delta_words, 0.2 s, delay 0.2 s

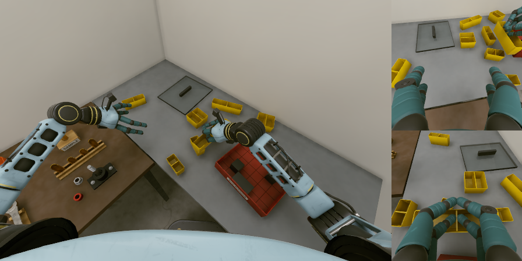R 53 537 368, -49 70 52, 72 0 69, 0, tips 19 -6 130, 19 7 130, -19 8 131, -19 -8 131. L -250 490 393, 58 67 47, 62 0 -78, 112, tips 19 66 131, 19 -66 131, -19 -66 131, -19 66 131. Base. Head 3 56. Camera 672, 0 83 56, 100 0 0

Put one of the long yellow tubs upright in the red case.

R right 104 down 6 near 27 cw 3 tipright 1t500502499i500497499m500496498r500504499 L right 0 tipaway 0i500500500m500500500 B500500500 E500500
